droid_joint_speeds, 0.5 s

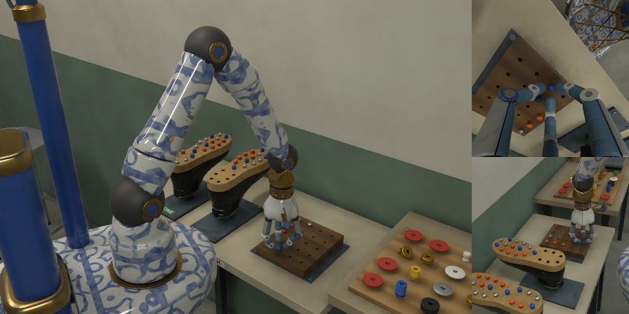R joints -19 31 -15 126 18 26 -139, 420 31 58, -1 0 -100, -61 79 1, 20, tips 0 -18 146, 15 9 147, -15 9 147. Torso joints 537. Base. Camera -112 -859 862, 37 80 -47, 90 -43 -2

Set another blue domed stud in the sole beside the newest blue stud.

[0.04, 0.07, 0.05, 0.00, 0.03, -0.07, -0.03, 0.86, 0.000, 0.000, 0.000, 0.000, 0.000, 0.000, 0.000, 0.000, 0.000, 0.000, 0.000, 0.000, 0.000]
